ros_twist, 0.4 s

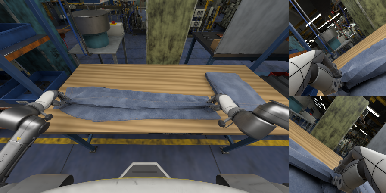R 481 -390 60, 50 0 -87, 87 0 50, 0, tips 17 40 134, 25 54 136, 7 54 136, -11 52 132. L 511 490 58, 50 0 -87, -87 0 -50, 0, tips 18 -44 133, 26 -56 136, 5 -53 135, -11 -51 132. Base. Head 0 49. Camera 130 0 526, 66 0 -75, 0 -100 0

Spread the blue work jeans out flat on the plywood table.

right_twist: {linear: {x: 0.039, y: 0.001, z: 0.076}, angular: {x: 0.00, y: 0.00, z: 0.00}}
right_gripper: {position: 0.000}
right_thumb: {thumb_x: 0.000, thumb_y: 0.000, thumb_z: 0.000}
right_index: {index_x: 0.000, index_y: 0.000, index_z: 0.000}
right_middle: {middle_x: 0.000, middle_y: 0.000, middle_z: 0.000}
right_ring: {ring_x: 0.000, ring_y: 0.000, ring_z: 0.000}
left_twist: {linear: {x: 0.000, y: 0.000, z: 0.000}, angular: {x: 0.00, y: 0.00, z: 0.00}}
left_gripper: {position: 0.000}
left_thumb: {thumb_x: 0.000, thumb_y: 0.000, thumb_z: 0.000}
left_index: {index_x: 0.000, index_y: 0.000, index_z: 0.000}
left_middle: {middle_x: 0.000, middle_y: 0.000, middle_z: 0.000}
left_ring: {ring_x: 0.000, ring_y: 0.000, ring_z: 0.000}
cmd_vel: {linear: {x: 0.000, y: 0.000}, angular: {z: 0.000}}
head: {pan: 0.00, tilt: 0.00}
